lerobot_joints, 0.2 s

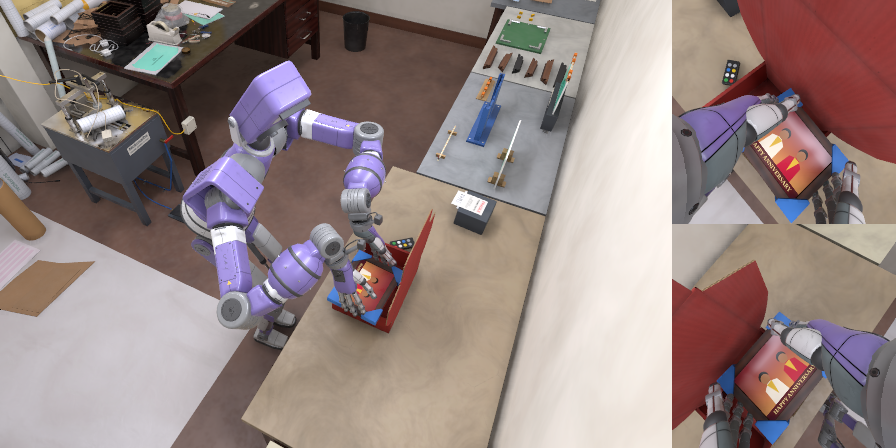R joints 69 58 -27 125 67 -104 141, 473 -225 184, 32 63 -70, 16 -77 -62, 40, tips 69 87 87, 33 137 104, 6 148 108, -21 138 104. L joints 114 2 -85 90 72 -84 159, 483 -188 183, 5 -71 -70, -45 -64 62, 40, tips 69 -88 86, 33 -137 103, 6 -148 109, -22 -139 103. Torso joints 439. Base. Camera 597 -910 1269, -18 61 -77, 96 29 1
{"right_j1.pos": 68.6, "right_j2.pos": 57.8, "right_j3.pos": -27.2, "right_j4.pos": 125.4, "right_j5.pos": 67.0, "right_j6.pos": -104.3, "right_j7.pos": 141.5, "right_grip.pos": 42, "right_thumb_x.pos": 68.9, "right_thumb_y.pos": 87.4, "right_thumb_z.pos": 86.5, "right_index_x.pos": 33.2, "right_index_y.pos": 137.4, "right_index_z.pos": 103.5, "right_middle_x.pos": 5.9, "right_middle_y.pos": 147.8, "right_middle_z.pos": 108.2, "right_ring_x.pos": -21.4, "right_ring_y.pos": 138.4, "right_ring_z.pos": 104.2, "left_j1.pos": 114.4, "left_j2.pos": 1.9, "left_j3.pos": -84.5, "left_j4.pos": 90.0, "left_j5.pos": 71.5, "left_j6.pos": -83.9, "left_j7.pos": 159.3, "left_grip.pos": 42, "left_thumb_x.pos": 68.7, "left_thumb_y.pos": -87.5, "left_thumb_z.pos": 86.4, "left_index_x.pos": 33.0, "left_index_y.pos": -137.3, "left_index_z.pos": 103.1, "left_middle_x.pos": 5.6, "left_middle_y.pos": -147.6, "left_middle_z.pos": 108.7, "left_ring_x.pos": -21.8, "left_ring_y.pos": -139.0, "left_ring_z.pos": 103.5, "t1.pos": 439.0, "forward.pos": 0.0, "left.pos": 0.0, "turn_left.pos": 0.0}

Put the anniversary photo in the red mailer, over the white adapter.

{"right_j1.pos": 66.9, "right_j2.pos": 57.6, "right_j3.pos": -25.9, "right_j4.pos": 125.7, "right_j5.pos": 67.9, "right_j6.pos": -101.0, "right_j7.pos": 141.4, "right_grip.pos": 27, "right_thumb_x.pos": 69.2, "right_thumb_y.pos": 87.3, "right_thumb_z.pos": 86.5, "right_index_x.pos": 33.4, "right_index_y.pos": 140.3, "right_index_z.pos": 99.5, "right_middle_x.pos": 6.9, "right_middle_y.pos": 128.8, "right_middle_z.pos": 122.2, "right_ring_x.pos": -17.0, "right_ring_y.pos": 116.7, "right_ring_z.pos": 119.0, "left_j1.pos": 113.5, "left_j2.pos": 1.4, "left_j3.pos": -83.9, "left_j4.pos": 90.3, "left_j5.pos": 71.3, "left_j6.pos": -81.6, "left_j7.pos": 159.7, "left_grip.pos": 26, "left_thumb_x.pos": 69.3, "left_thumb_y.pos": -88.1, "left_thumb_z.pos": 86.6, "left_index_x.pos": 32.6, "left_index_y.pos": -137.4, "left_index_z.pos": 103.0, "left_middle_x.pos": 7.6, "left_middle_y.pos": -128.3, "left_middle_z.pos": 123.4, "left_ring_x.pos": -18.9, "left_ring_y.pos": -117.1, "left_ring_z.pos": 118.4, "t1.pos": 439.1, "forward.pos": 3.1, "left.pos": 25.2, "turn_left.pos": 1.6}
